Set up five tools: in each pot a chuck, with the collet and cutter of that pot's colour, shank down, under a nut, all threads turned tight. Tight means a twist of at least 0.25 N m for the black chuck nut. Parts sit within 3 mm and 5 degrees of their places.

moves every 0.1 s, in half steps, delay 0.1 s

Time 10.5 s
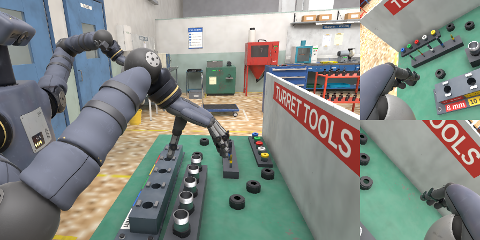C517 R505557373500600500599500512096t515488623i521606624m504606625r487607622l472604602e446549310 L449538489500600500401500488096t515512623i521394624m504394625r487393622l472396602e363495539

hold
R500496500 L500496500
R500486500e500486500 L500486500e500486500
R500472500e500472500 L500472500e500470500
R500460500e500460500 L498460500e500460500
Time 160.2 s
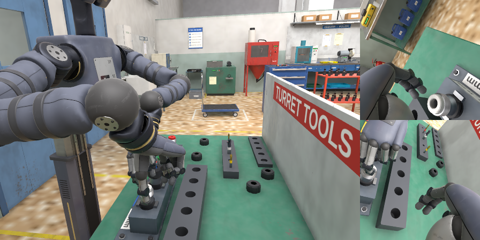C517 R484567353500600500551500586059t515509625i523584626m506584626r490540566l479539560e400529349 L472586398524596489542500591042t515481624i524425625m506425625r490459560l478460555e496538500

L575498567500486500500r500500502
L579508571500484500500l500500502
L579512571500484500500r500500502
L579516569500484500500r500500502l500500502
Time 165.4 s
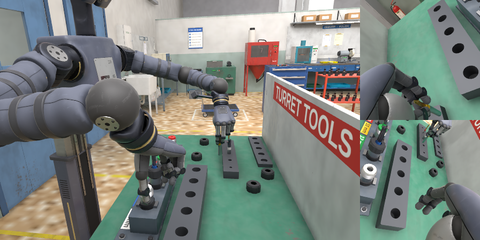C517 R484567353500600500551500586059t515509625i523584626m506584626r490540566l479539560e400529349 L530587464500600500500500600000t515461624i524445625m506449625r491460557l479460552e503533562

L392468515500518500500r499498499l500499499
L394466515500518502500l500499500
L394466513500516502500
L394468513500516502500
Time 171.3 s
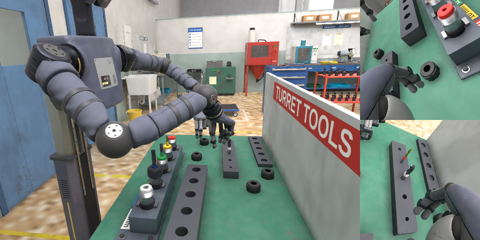C517 R531586457499600500566501575037t515521624i523573625m506573625r490540566l478539560e454555389 L517604529499600499499501600066t515494624i524413625m507413626r490460566l479461560e472524606

R543518600500506498500 L541538568502490500500
R543518600500506498500 L528528548
R545518598500506498500 L518516528500496500500
R541516590e537472580 L508506512
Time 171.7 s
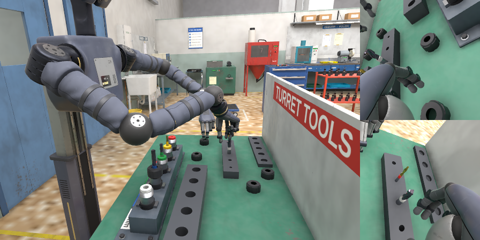C517 R541591478499600500569501573037t515521624i523573625m506573625r490540566l478539560e464554408 L525611541499600500493500600066t515494624i524413625m507413626r490460566l479461560e471525607

R535514578500504500500e537456562
R524510554e528458542 L500500498
R516506532502502498500e518470524
R508502512502502498500
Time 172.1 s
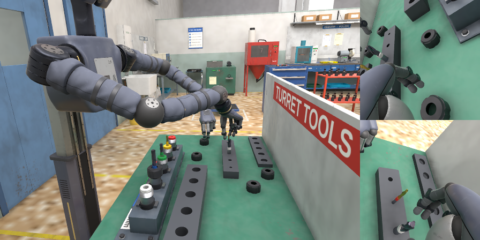C517 R548593493499600499571501571037t515521624i523573625m506574625r490540566l478539560e471547423 L525611542500600500492500600066t515494624i524413625m507413626r490460566l479461560e470526607

hold
R500500498
hold
R500502500t500504500i500496500m500496500
R500514500t500505500m500495500e502496498
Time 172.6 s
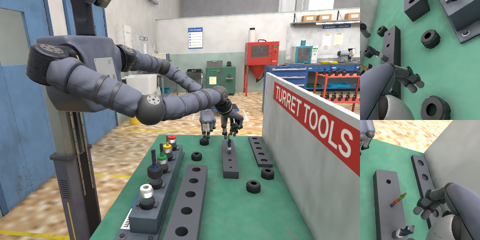C517 R548593494500600500571500570037t515521624i523573625m506574625r490540566l478539560e472545424 L525611542500600500492500600066t515494624i524413625m507413626r490460566l479461560e471526607

R502528498i500495500m500495500e504492500
R504538498t500504500i500495500m500495500e502494502
R502542498t500503500m500495500e502498506
R500534500t500503500i500495500m500495500e502498504
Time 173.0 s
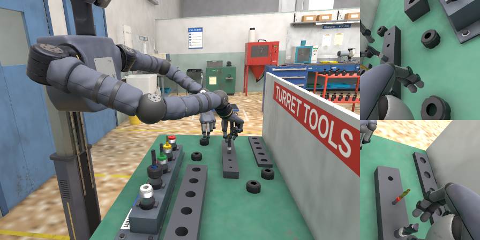C517 R549599494500600500571500570027t515526624i523567625m506568625r490540566l478539560e473544424 L525611542500600500492500600066t515494624i524413625m507413626r490460566l479461560e471526607

R500522500t500503500i500495500m500495500e502498504
R500510500t500503500i500495500m500495500
Rt500504500i500495500m500495500
Rt500504500i500495500m500495500
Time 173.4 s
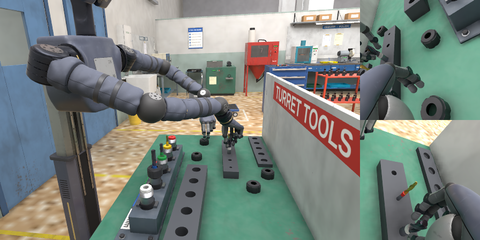C517 R549604494500600500571500570017t515529624i523561625m506561625r490540566l478539560e473543425 L525611542500600500492500600066t515494624i524413625m507413626r490460566l479461560e471526607

Rt500504500i500495500m500495500
Rt500502500m500495500
Rt500501500i500499500m500499500
Rt500507498i499497498m500498498r500500499l501500499
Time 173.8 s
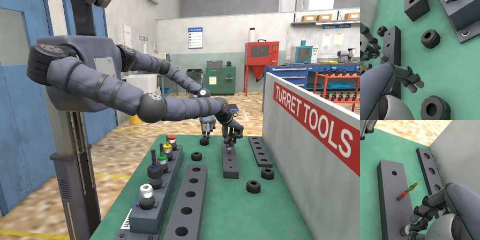C517 R549604494500600500571500570010t515532625i524557626m506556626r490540566l478539560e473544425 L525611542500600500492500600066t515494624i524413625m507413626r490460566l479461560e471526607

Rt501513496i499494498m500496497r500500497l501500497
Rt501517494i498492497m500493496
R500498500r500500497l501500497
R500488500i498491497m500492497r500500497l501500497
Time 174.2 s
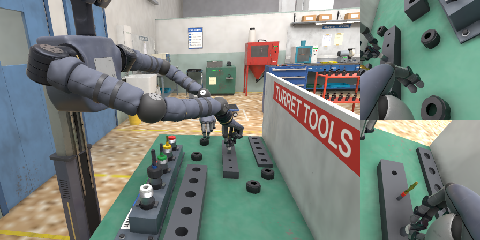C517 R549604494500600500571500570008t515534624i524557626m506556625r490540564l479539557e473544425 L525611542500600500492500600066t515494624i524413625m507413626r490460566l479461560e471526607

R500474500t501514496r500500497
R500450500r500500497l500500498
R496434498m499492496r500500497l500500498
R490436488
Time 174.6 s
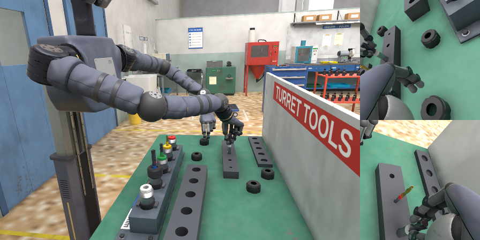C517 R549599494500600500571500570008t515533624i524556626m507556625r490540560l479539555e474542423 L525611542500600500492500600066t515494624i524413625m507413626r490460566l479461560e471526607

R480450474t502515495r500501498l500501498
R464466452500498500500e491490428
R449478434500496500500e479496408
R439486423500494502500r499501499l500501499e467502400
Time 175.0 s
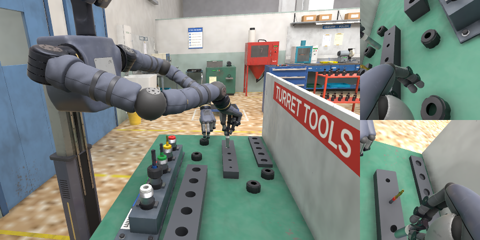C517 R545588489500600500571500571007t516533624i524556626m506555625r491540558l479540552e474538412 L525611542500600500492500600066t515494624i524413625m507413626r490460566l479461560e471526607

R433486419e459504400
R433484419500496502500e453500404
R433484419500496500500r500501499l500501499e447496408
R433484419500494500500e443492412
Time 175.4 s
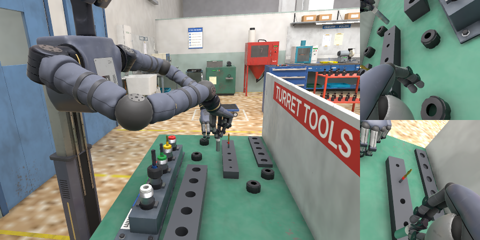C517 R531585472500600500569500573007t516533624i524556626m506555625r490541557l478541551e465538391 L525611542500600500492500600066t515494624i524413625m507413626r490460566l479461560e471526607

R433486419 L498500500
R433486419500496502500m499493497r500502499
R433484419500494502500
R433484419
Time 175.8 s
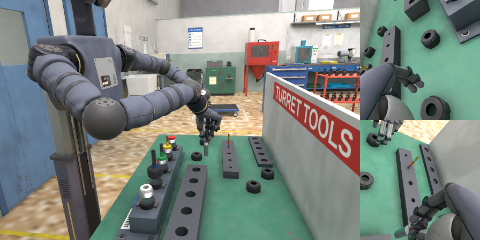C517 R517581454501600500566499575007t516533624i524556626m506555625r490542556l478542551e452537373 L525611542500600500492500600066t515494624i524413625m507413626r490460566l479461560e470526607

R435484417500496502500
R435486417500496502500
R435486419500494502500
R433484419e408464451
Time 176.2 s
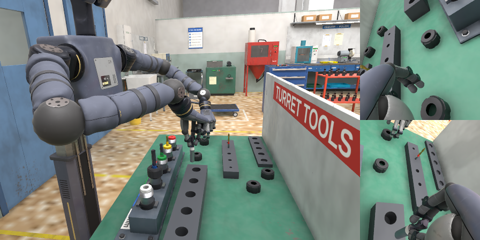C517 R503578437500600500564500577007t516534624i524556626m505555625r490543556l478542551e434533359 L525611542500600500492500600066t515494624i524413625m507413626r490460566l479461560e470526607

R435484419500496500500e404458457
R435484419500496500500
R435484419500496502500
R435484419500496502500
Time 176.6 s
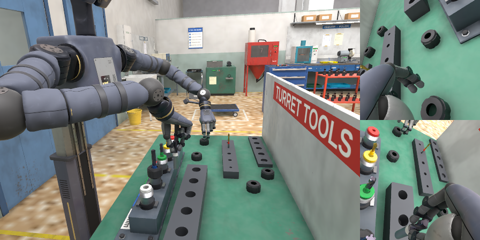C517 R489575419501600500561499579007t516534624i524556626m505555625r490543556l478542551e413525350 L525611542500600500492500600066t515494624i524413625m507413626r490460566l479461560e470526607

R435484421500494502500
R441490428
R449496438500496500500
R464500456
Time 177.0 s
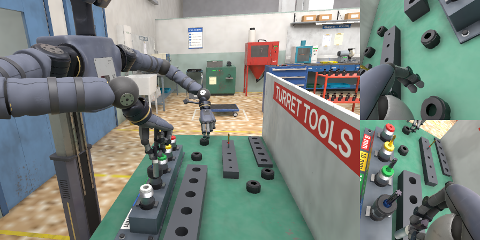C517 R475572402500600500559500581007t516534624i524556626m505555625r490543556l478542551e392516347 L525611542500600500492500600066t515494624i524413625m507413626r490460566l479461560e470526607

R480502472t500515495
R492502488
R498500496
hold
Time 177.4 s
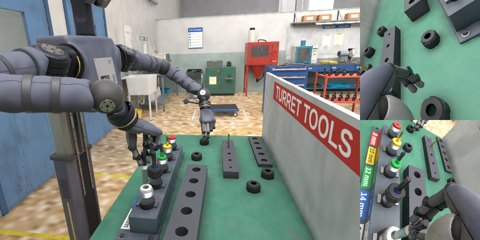C517 R470572396500600501558499582007t515534624i524556626m505555625r490543556l478542551e384512348 L525611542500600500492500600066t515494624i524413625m507413626r490460566l479461560e470526607

hold
hold
hold
hold
R500504504 L500510498t500494500i500505500m500505500
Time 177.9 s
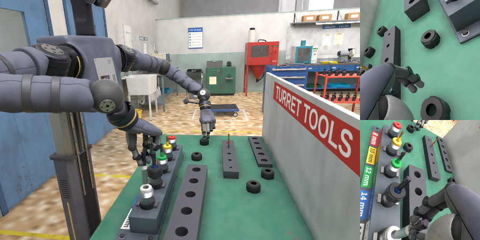C517 R470572395500600500558500582007t515534624i524556626m505555625r490543556l478542551e384512348 L525611542500600500492500600066t515494624i524413625m507413626r490460566l479461560e470526607

R500510506 L498522496
R500512504 L498530498i500505500m500505500
R500512500 L498532500t500496500i500505500m500505500
R500512500 L498526498t500496500i500505500m500505500
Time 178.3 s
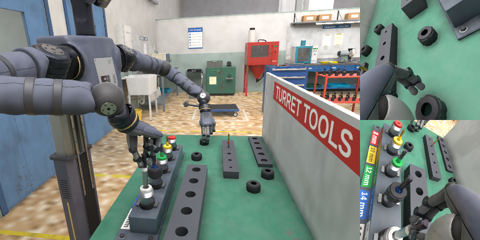C517 R470574396500600500558500582007t515534624i524556626m505555625r490543556l478542551e385513348 L525616542499600500492500600056t515488624i524418625m506418626r490460566l479461560e471528606

R500512500 L500516500t500501500i500505500m500505500
R500514500 L500508500i500505500m500506500
R500516500 Li500505500m500506500
R500520500 Li500505500m500506500
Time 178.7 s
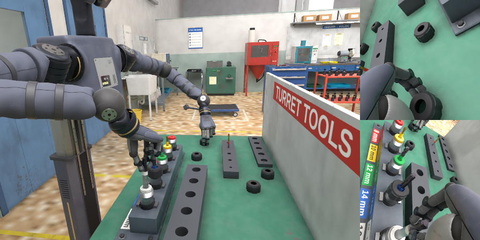C517 R470577396500600500558500582007t515534624i524556626m505555625r490543556l478542551e386513348 L525619541500600500492500600049t515488624i524424625m506425626r490460566l479461560e472530605

R500524498 Li500505500m500506500
R500526498 Li500505500m500506500
R498526500 Lt500497500i500501500m500501499
R500520500 Lt500488499i500503499m500503498r500500499l500500499
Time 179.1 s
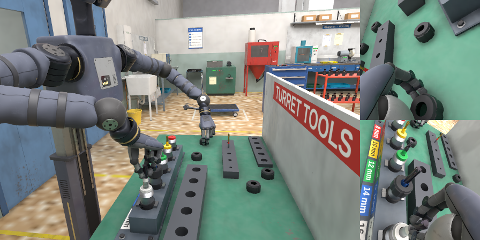C517 R470583396500600500558500582007t515534624i524556626m505555625r490543556l478542551e386515348 L525619541500600500492500600046t515491624i524429626m506430626r490460566l479461560e472530605

R500514500 L500498500t501480498i499506498m500506497r500500497l500500497
R500506500 L500488500t501477497i499509498m499510497
L498476496i499510498r500500497l501500497
L488464484500504500500t501478497i499512498m499512497r500500497l501499498
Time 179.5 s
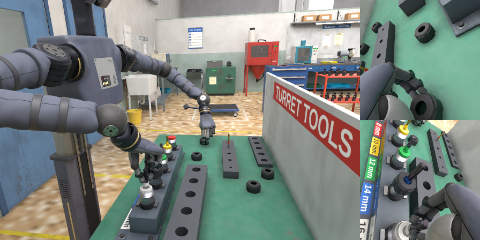C517 R470585396500600500558500582007t515534624i524556626m505555625r490543556l478542551e387515348 L525618541500600500492500600043t515487624i524429625m506430625r490460563l479461557e472529605

L478454466500508500500l501499498
L468450444500512500500r500500497l500500498
L457450430500514500500l500500498
L451452424500516500500i498510497r500499497l500500498e514488494
